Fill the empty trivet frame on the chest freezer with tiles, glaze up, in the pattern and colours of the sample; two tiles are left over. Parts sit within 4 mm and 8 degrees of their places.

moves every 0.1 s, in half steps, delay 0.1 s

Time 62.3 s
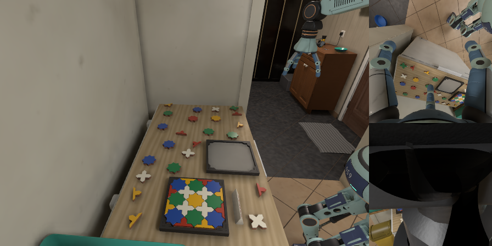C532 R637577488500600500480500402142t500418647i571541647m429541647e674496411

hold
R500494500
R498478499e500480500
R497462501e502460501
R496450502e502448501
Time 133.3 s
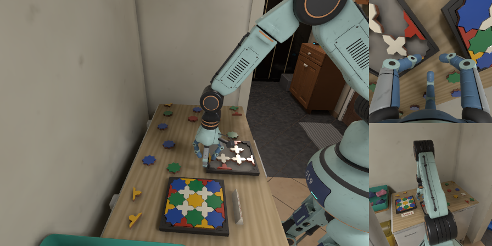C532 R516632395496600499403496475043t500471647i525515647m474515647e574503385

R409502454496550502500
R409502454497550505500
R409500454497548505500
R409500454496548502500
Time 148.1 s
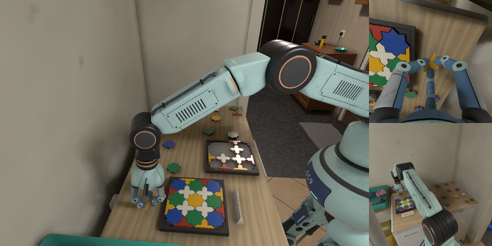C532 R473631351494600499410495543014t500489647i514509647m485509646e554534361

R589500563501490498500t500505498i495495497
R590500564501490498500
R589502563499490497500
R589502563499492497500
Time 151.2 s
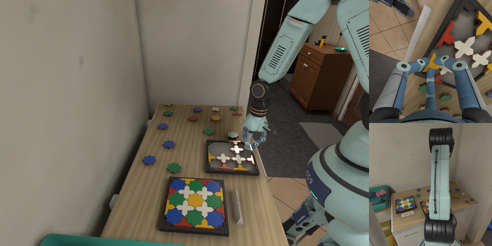C532 R567633417496600497401496510014t500488647i515508647m486509646e596490398

R500508500
R500508500
R500508500
R500508500
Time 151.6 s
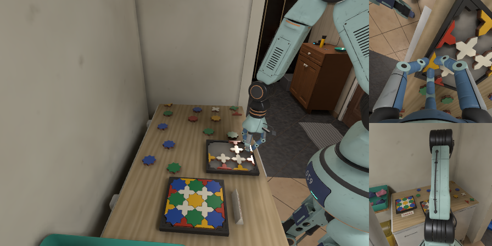C532 R567635417497600496401498511014t500488647i515508647m486509646e594492399

R500508500
R500508500
hold
hold
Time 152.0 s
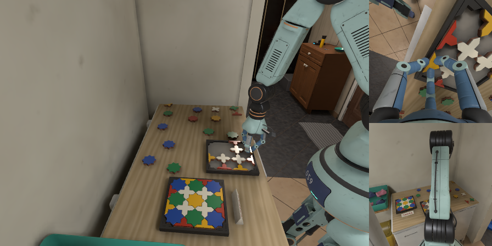C532 R567636417497600496401498511014t500489647i515508647m486509646e593493400

R500500500
hold
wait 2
Rt500503498i496497498m503497498
Rt500501500i499499500m501499500
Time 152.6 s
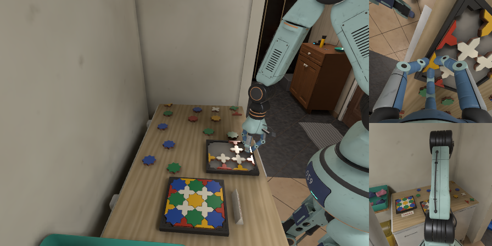C532 R567636417497600496401498511014t500488647i515508647m486509646e593493400

Rt500498500i501501500m499501500
Rt500496500i503502500m497502500
Rt500491500i506503500m494503500
Rt500491500i506503500m494503500
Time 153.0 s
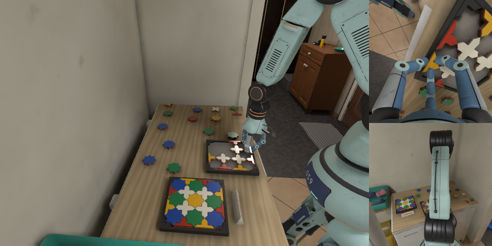C532 R567636417497600496401498511020t500485647i517510647m484510646e593493400

Rt500495500i501501500m498501500
Rm501499500
hold
hold
R500492500t500498500i502501500m499501500
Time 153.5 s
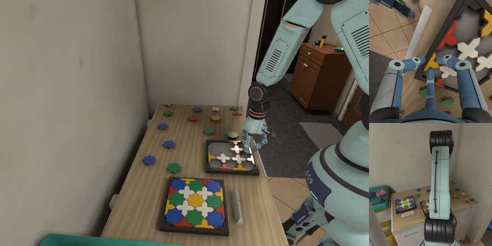C532 R567636417497600496401498511028t500478647i519511647m481511647e593493400

R500486504t500493500i506503500m494504500
R502484524500494500500t500493500
R503486550500488500500
R504490574501484498500i502501500
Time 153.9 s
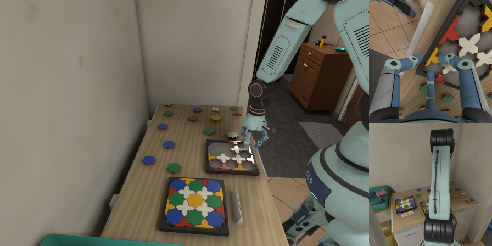C532 R568633420497600496400498508040t500472647i524514647m476514647e595491400

R505496591503482499500m499500500
R507500596503480499500
R507502596503480499500
R505500595503480499500
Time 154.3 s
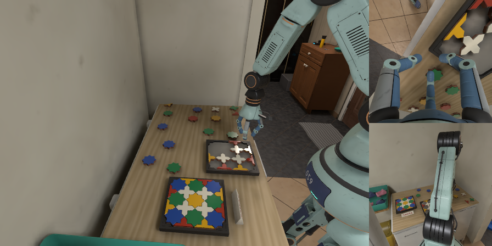C532 R569633440498600497400498494042t500471647i525514647m475515647e597494409

R505500595503480499500
R506500594503480499500
R507500596503480499500
R507500596503480499500
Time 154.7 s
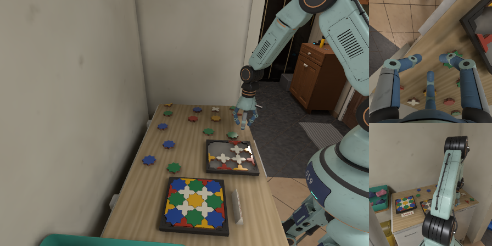C532 R571632461499600497402499479042t500471647i525514647m475514647e599499419

R507502596503480499500
R505502595504480500500
R505500595504482500500
R507502596503480499500
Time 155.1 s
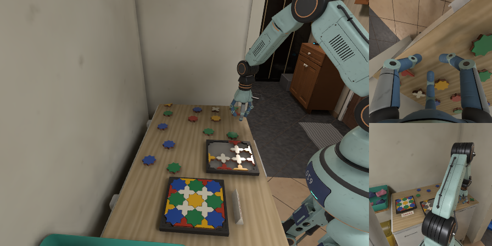C532 R572633482500600499407499464042t500471647i525514647m475514647e600506429

R507506592503480499500
R504514574503486499500
R503518550502492501500
R502516524502496501500
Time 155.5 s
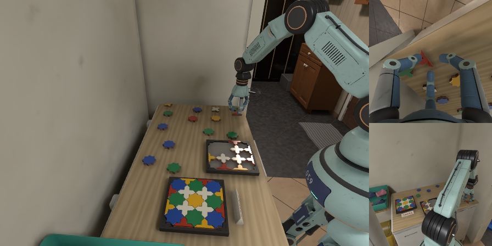C532 R574635500500600499412500453042t500471647i525514647m475514647e601515439

R500512507
hold
hold
hold
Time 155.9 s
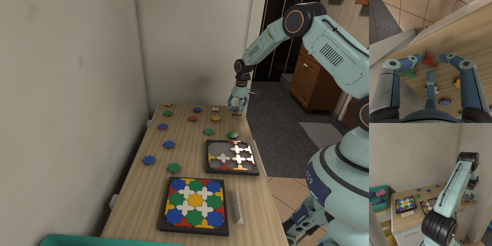C532 R574637502500600500412500452042t500471647i525514647m475514647e601518441

hold
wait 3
R499510502500498500500t500506500i495497500m504497500
R498520503
R498522503498498499500t500506500i495497500m504498500
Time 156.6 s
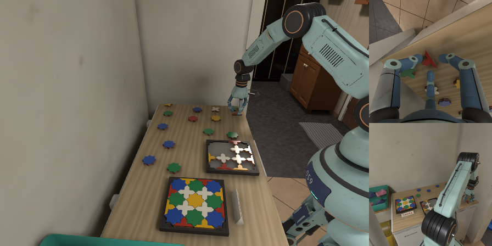C532 R574638502500600500413500451037t500474647i523513647m477513647e601519441

R499516502t500506500i495497500m505498500
R500508500t500506500i495497500m505498500
Rt500506500i495497500m505497500
Rt500506500i495497500m505497500
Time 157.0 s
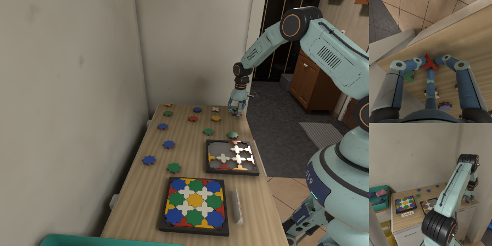C532 R573641502500600499413500451023t500482647i517510647m482511647e600521443

Rt500506500i495497500m505497500
Rt500501499i495497499m500499499
Rt500500499i494497499m500499499
Rt500506498i496498498m505496498
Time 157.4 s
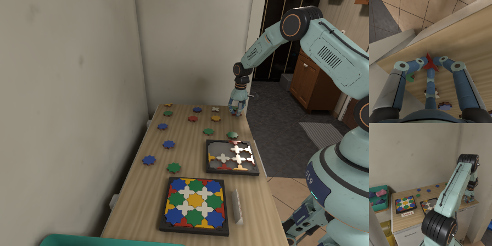C532 R574641502500600499413500451017t500484647i512507647m484510647e600521443

Rt500508497i495497497m509495497
Rt500507498i497498498m508496498
Rt500505498m506496497
hold
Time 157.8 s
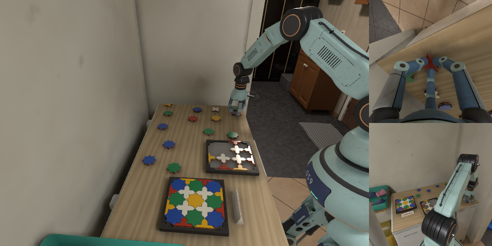C532 R573641502500600499413500451015t500486647i512507647m485510647e600521443

Ri496497498
R500498500
R500484500500502500500
R498468496500508500500m506495497
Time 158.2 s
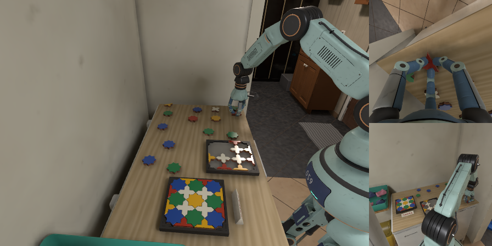C532 R573640502500600499413500451015t500486647i512507647m485510647e600521443

R485458473500524500500
R470456448500542500500t500506497i496497497
R458472425500548500500
R449488413500550500500i495496497m507494496
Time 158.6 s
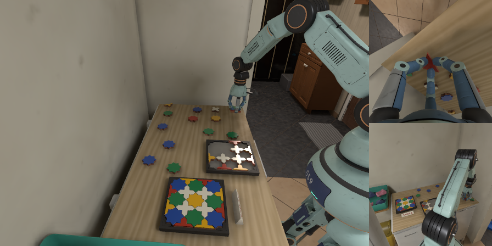C532 R569632494500600500404500472015t500486647i512507647m485510647e600514437

R448498410500550500500m507494497
R447500407498550499500
R448500406497550501500
R448500406499552502500
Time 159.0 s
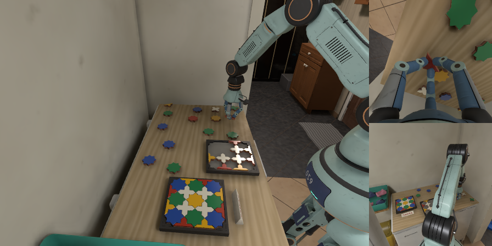C532 R557631474501600500400501509014t500486647i512507646m485510647e594508427

R449500408500550500500
R446500406498550499500
R446500406497552501500
R446500409499552502500
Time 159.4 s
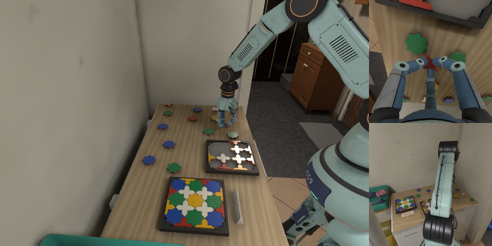C532 R546631454501600500411501545014t500486647i512507646m485510647e588504416

R449500408499550502500
R447500407497550501500
R449500408497550501500
R450502414499548502500
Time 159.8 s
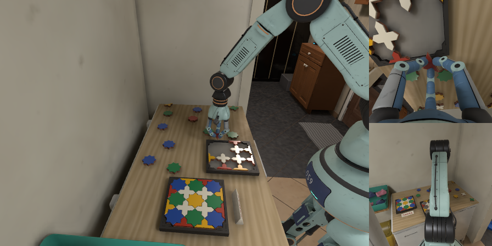C532 R534631434500600500434500575014t500486647i512507646m485510647e582503405

R459502428499538502500i496497498m507494496
R471504446497526501500
R484508472498514499500
R495510493
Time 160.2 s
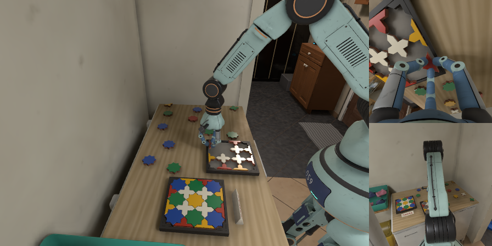C532 R526632420500600499455500589014t500486647i512507646m485509647e578503398

R499506502499500502500
hold
hold
hold
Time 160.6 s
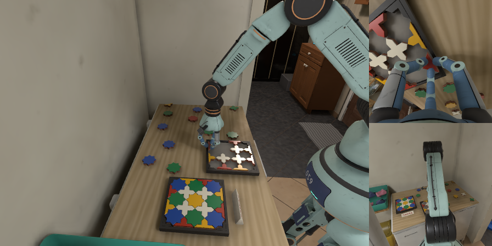C532 R526633420499600499456501590014t500486647i512507646m485509647e577504397

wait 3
R500502500501500498500
R502504501500502496500
R502506501499502495500
R500506500499502497500
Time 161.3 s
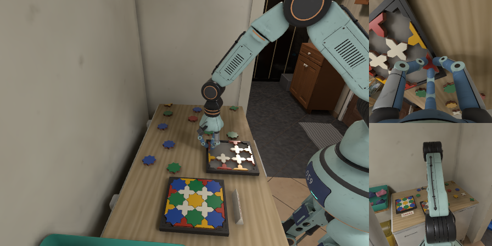C532 R526634420501600499456502590014t500486647i512507646m485509647e576505398

R500508500
R500508500
R500508500
R499508502
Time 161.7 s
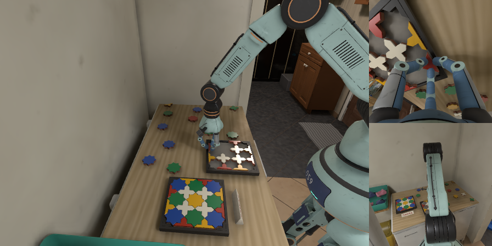C532 R526635420502600499457502590014t500486647i512507646m485509647e575506398

R500506500
R500502500
Ri497498499m507493496
hold
hold
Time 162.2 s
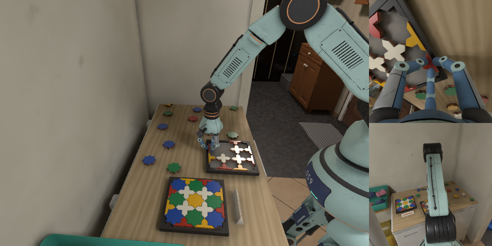C532 R526636420502600499457502590014t500486647i512507646m485509647e575507398

Rt500503499i498499499m504497498
Rt500501500i500500499m501500500
Rt500498500i502501500m498501500
Rt500496500i504502500m496502500
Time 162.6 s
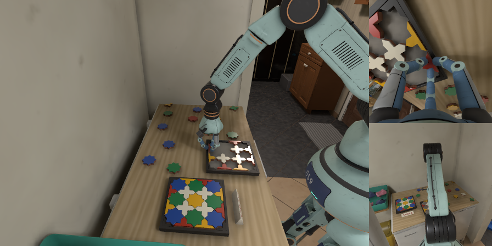C532 R526636420502600499457502590015t500485647i512507646m485510647e575507398

Rt500493499i506504500m495502499
Ri507504500
Rt500498500m500499500
Ri502501501
